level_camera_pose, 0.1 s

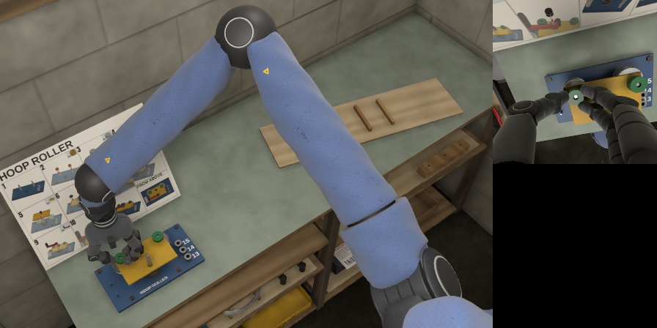R -346 1327 742, 0 100 0, 94 0 33, 17, tips 0 -21 176, 15 19 178, -15 17 177. Base. Camera 1407, -1 79 62, 100 2 0
R413832435500600500594500533017t500500500i500500500m500500500 B500500500

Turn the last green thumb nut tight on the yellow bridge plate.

R414832436500600500599500488002t500524489i500482493m500484494
